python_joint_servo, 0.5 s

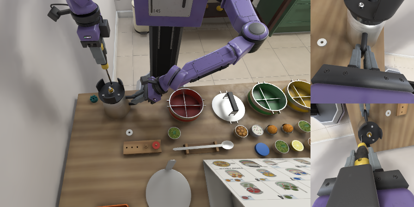R joints 163 13 13 93 9 -87 -56, 501 -232 286, 0 0 -100, 100 9 0, 33. L joints 82 18 84 83 99 40 -44, 526 -142 61, 7 -77 -64, -100 -9 0, 14. Torso joints 701. Base. Camera 896 -50 674, -50 -1 -87, -3 100 1
right.servo_j([2.851, 0.222, 0.228, 1.623, 0.160, -1.525, -0.973])
right.gripper.move(0.033)
left.servo_j([1.429, 0.309, 1.462, 1.445, 1.727, 0.701, -0.776])
left.gripper.move(0.014)
torso.move(0.701)
base.move(0.000, 0.000, 0.000)

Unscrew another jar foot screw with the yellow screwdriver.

right.servo_j([2.741, 0.494, 0.510, 1.624, -0.114, -1.671, -1.933])
right.gripper.move(0.000)
left.servo_j([1.429, 0.309, 1.462, 1.444, 1.728, 0.704, -0.780])
left.gripper.move(0.000)
